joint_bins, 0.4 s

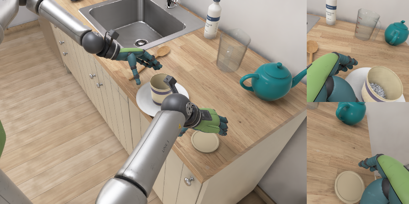R joints 82 3 -88 65 56 -57 60, 665 128 988, -2 17 -99, 97 24 2, 96, tips 15 -18 120, 21 108 123, 4 112 122, -13 112 118, -28 107 100. L joints -11 89 -10 126 18 -40 140, 513 369 1010, 55 -51 -65, -67 -74 2, 96, tips 16 13 123, 21 -106 124, 3 -106 125, -12 -106 122, -27 -101 104. Camera 498 -331 1630, 3 67 -74, 100 -4 0

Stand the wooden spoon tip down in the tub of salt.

122 171 139 209 94 114 210 254 128 128 128 128 128 128 128 128 128 128 128 128 128 129 128 170 172 68 135 101 148 187 255 128 128 128 128 128 128 128 128 128 128 128 128 128 128 128
